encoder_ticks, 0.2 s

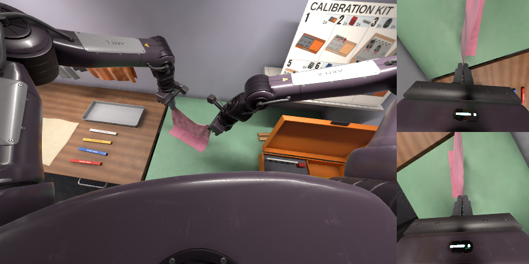R joints 106 49 -124 127 -43 -12 109, 413 -93 191, 24 34 -91, 78 -62 -3, 2. L joints 106 11 -128 76 -60 26 28, 551 77 188, -4 -2 -100, -79 62 3, 2. Torso joints 801. Base. Head -6 62. Camera 121 -8 713, 47 -5 -88, -10 -99 0
3250,2606,639,3495,1561,1908,3293,2,3253,2168,596,2909,1368,2342,2367,2,801,0,0,2048,1982,2751

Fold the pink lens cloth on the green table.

3239,2603,634,3471,1570,1915,3270,0,3233,2151,598,2871,1364,2345,2351,0,800,0,0,2048,1982,2751
